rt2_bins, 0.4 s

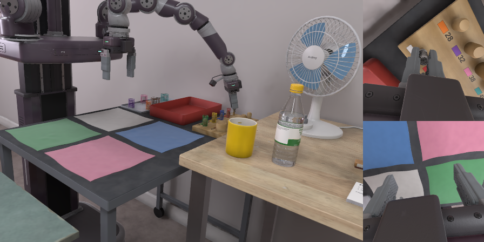R 350 -12 245, 0 0 -100, 0 -100 0, 94. L 482 582 72, 20 18 -96, 69 -73 0, 15. Base. Camera 1158 -701 421, -58 76 -30, 78 62 7

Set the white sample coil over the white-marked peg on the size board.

0 128 128 128 128 128 128 0 128 128 117 128 128 128 221 128 128 128
